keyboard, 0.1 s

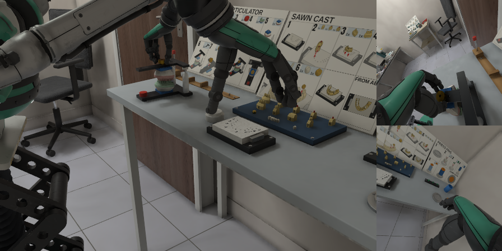R 84 201 556, 1 100 0, 97 -1 25, 96, tips 15 -12 123, 21 106 124, 4 106 125, -13 107 122, -28 104 102. L -106 300 1286, 0 100 0, 78 0 -63, 30, tips 15 -24 124, 24 -69 125, 6 -68 125, -10 -40 66, -21 -39 60. Base. Camera 428, -2 39 92, 100 5 0

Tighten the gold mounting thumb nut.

L> x1
